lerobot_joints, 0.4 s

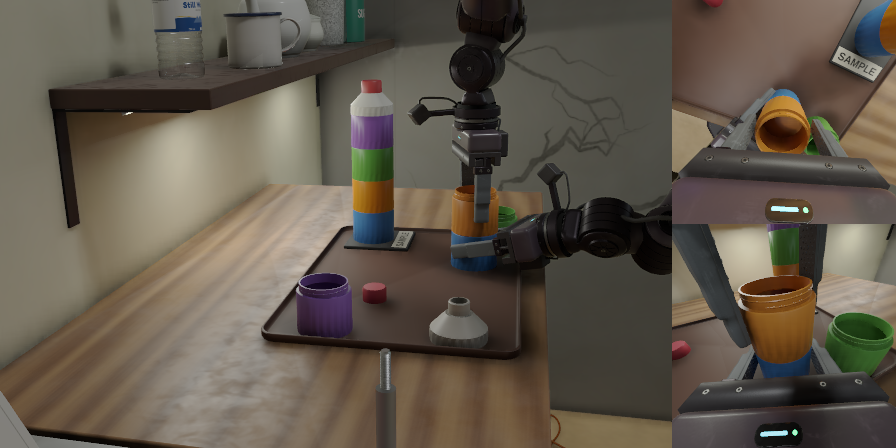R joints 24 3 -97 64 69 -34 -141, 498 59 36, 96 7 -27, 7 -100 0, 68. L joints 100 9 -132 85 -51 13 -149, 495 59 96, 0 0 -100, 69 -72 0, 79. Torso joints 791. Base. Camera -54 1026 393, 62 -73 -28, -77 -64 -3
{"right_j1.pos": 24.0, "right_j2.pos": 3.2, "right_j3.pos": -96.7, "right_j4.pos": 63.7, "right_j5.pos": 69.5, "right_j6.pos": -34.2, "right_j7.pos": -141.1, "right_grip.pos": 62, "left_j1.pos": 100.1, "left_j2.pos": 8.9, "left_j3.pos": -131.5, "left_j4.pos": 85.1, "left_j5.pos": -50.7, "left_j6.pos": 12.8, "left_j7.pos": -149.0, "left_grip.pos": 71, "t1.pos": 791.1, "forward.pos": 0.0, "left.pos": 0.0, "turn_left.pos": 0.0}

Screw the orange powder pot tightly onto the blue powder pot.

{"right_j1.pos": 24.0, "right_j2.pos": 3.3, "right_j3.pos": -96.7, "right_j4.pos": 63.7, "right_j5.pos": 69.5, "right_j6.pos": -34.3, "right_j7.pos": -141.2, "right_grip.pos": 54, "left_j1.pos": 98.2, "left_j2.pos": 10.4, "left_j3.pos": -128.3, "left_j4.pos": 84.8, "left_j5.pos": -53.7, "left_j6.pos": 10.8, "left_j7.pos": -135.9, "left_grip.pos": 71, "t1.pos": 791.1, "forward.pos": 0.1, "left.pos": -0.1, "turn_left.pos": 0.0}
